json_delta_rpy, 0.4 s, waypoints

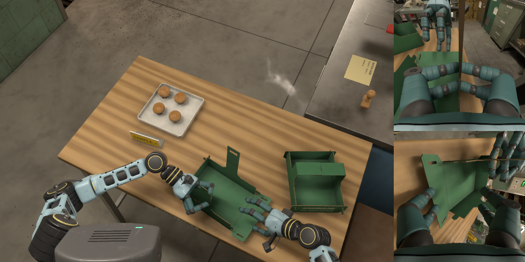R 430 -132 74, 14 80 -58, 9 58 81, 79, tips 18 -50 131, 19 45 131, -19 46 131, -19 -49 131. L 385 -6 94, -13 -92 -37, -99 15 -2, 0, tips 19 6 107, 19 -5 107, -19 -5 107, -19 6 107. Base. Camera 40 -179 1159, 46 27 -85, 47 -88 -3

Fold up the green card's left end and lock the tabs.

{"right": {"position": {"x": 2.4, "y": 15.6, "z": 19.8}, "rotation": {"roll": 0.6, "pitch": 0.2, "yaw": 0.1}, "grip": 0.65, "thumb": {"thumb_x": -0.1, "thumb_y": 2.2, "thumb_z": 0.4}, "index": {"index_x": 0.0, "index_y": 3.2, "index_z": -0.9}, "middle": {"middle_x": 0.0, "middle_y": 2.9, "middle_z": -0.8}, "ring": {"ring_x": 0.0, "ring_y": 1.0, "ring_z": -0.1}}, "left": {"position": {"x": 0.1, "y": -1.0, "z": -2.5}, "rotation": {"roll": -0.1, "pitch": 0.3, "yaw": 0.0}, "thumb": {"thumb_x": 0.0, "thumb_y": -9.6, "thumb_z": -8.6}, "index": {"index_x": 0.0, "index_y": 14.9, "index_z": -14.6}, "middle": {"middle_x": 0.0, "middle_y": 15.2, "middle_z": -14.7}, "ring": {"ring_x": 0.0, "ring_y": -14.7, "ring_z": -14.1}}, "base": {"forward": -0.1, "left": -0.1, "turn_left": 0.0}}
